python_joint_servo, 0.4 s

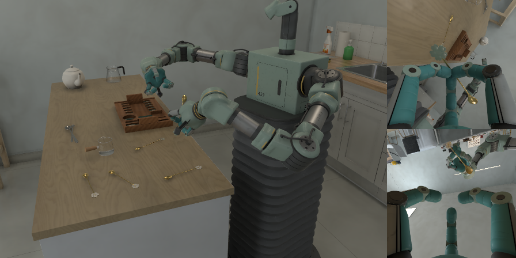R joints 105 76 -109 107 -12 48 28, 485 -229 1227, 31 95 -8, -68 28 67, 29, tips 0 -26 133, 18 10 133, -18 10 133. L joints 69 27 -51 95 -102 81 2, 525 -30 1149, 1 -85 -53, 83 -29 48, 1, tips 0 8 132, 7 -5 133, -7 -5 133. Torso joints 426. Base. Camera 1084 877 1598, -51 -75 -41, -82 57 -1
right.servo_j([1.837, 1.334, -1.899, 1.876, -0.208, 0.835, 0.485])
right.gripper.move(0.029)
right.move_thumb(0.000, -0.026, 0.133)
right.move_index(0.018, 0.010, 0.133)
right.move_middle(-0.018, 0.010, 0.133)
left.servo_j([1.207, 0.474, -0.891, 1.665, -1.784, 1.419, 0.034])
left.gripper.move(0.001)
left.move_thumb(0.000, 0.008, 0.132)
left.move_index(0.007, -0.005, 0.133)
left.move_middle(-0.007, -0.005, 0.133)
torso.move(0.426)
base.move(0.000, 0.000, 0.000)

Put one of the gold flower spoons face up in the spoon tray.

right.servo_j([1.474, 0.977, -1.810, 1.789, 0.282, 1.012, 0.457])
right.gripper.move(0.020)
right.move_thumb(0.000, -0.020, 0.132)
right.move_index(0.016, 0.009, 0.132)
right.move_middle(-0.016, 0.009, 0.132)
left.servo_j([0.980, 0.488, -0.639, 1.676, -1.508, 1.236, -0.869])
left.gripper.move(0.000)
left.move_thumb(0.000, 0.006, 0.130)
left.move_index(0.003, -0.002, 0.129)
left.move_middle(-0.003, -0.002, 0.129)
